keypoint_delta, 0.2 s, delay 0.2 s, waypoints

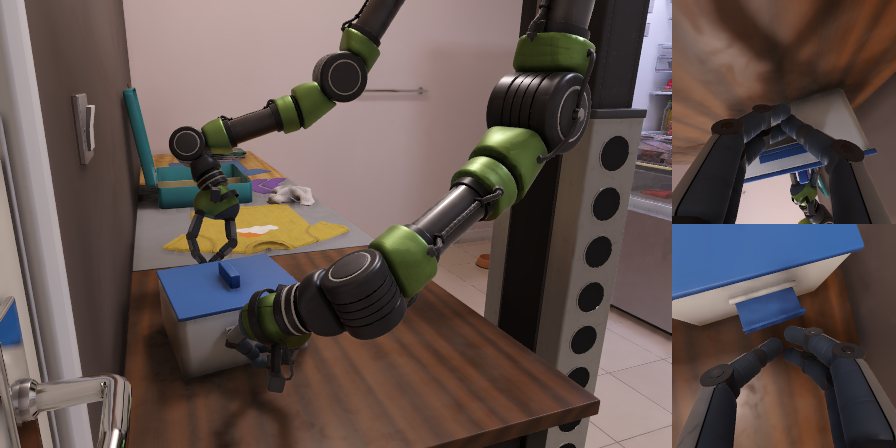R -250 341 910, -9 85 -51, -96 -22 -20, 0, tips 0 -10 145, 12 9 147, -12 6 147. L -106 367 607, -32 74 59, -95 -27 -17, 0, tips 0 6 144, 12 -2 146, -12 -2 146. Base. Camera 425, 0 28 96, 100 -1 0

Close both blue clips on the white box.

R508516480503501505511504506t500511496i500489497m500491496 L490491520495499499504501500t500500501i500501500m500501500 B500500500
